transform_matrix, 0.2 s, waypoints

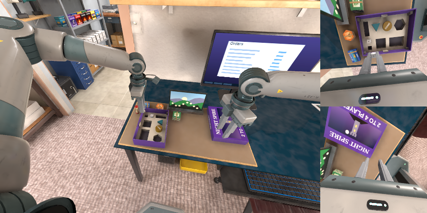R 505 -198 116, -1 0 -100, -93 -36 0, 36. L 582 203 103, -1 0 -100, -100 -10 1, 17. Base. Camera 136 15 588, 70 14 -70, 19 -98 0
right matrix: 0.361 -0.932 -0.005 0.505 -0.932 -0.361 0.001 -0.198 -0.002 0.005 -1.000 0.116; gripper: 0.036
left matrix: 0.098 -0.995 -0.005 0.582 -0.995 -0.098 0.001 0.203 -0.001 0.005 -1.000 0.103; gripper: 0.017
base: 0.000 0.000 0.000

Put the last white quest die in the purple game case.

right matrix: 0.361 -0.932 -0.005 0.505 -0.933 -0.361 0.001 -0.199 -0.003 0.004 -1.000 0.116
left matrix: 0.065 -0.998 -0.002 0.599 -0.998 -0.065 0.000 0.189 0.000 0.002 -1.000 0.094; gripper: 0.014
